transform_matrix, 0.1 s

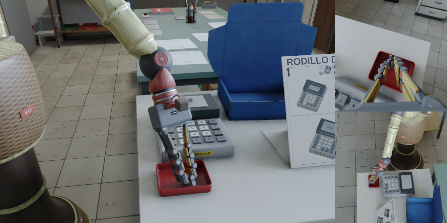R 771 -122 39, 36 -35 -86, -71 -71 0, 20. Camera 880 -623 489, -26 84 -48, 96 28 -2
matrix: 0.610 -0.705 0.362 0.771 -0.610 -0.709 -0.354 -0.122 0.506 -0.005 -0.862 0.039; gripper: 0.020

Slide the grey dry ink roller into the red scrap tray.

matrix: 0.623 -0.705 0.339 0.767 -0.627 -0.709 -0.324 -0.118 0.468 -0.011 -0.883 0.041; gripper: 0.000
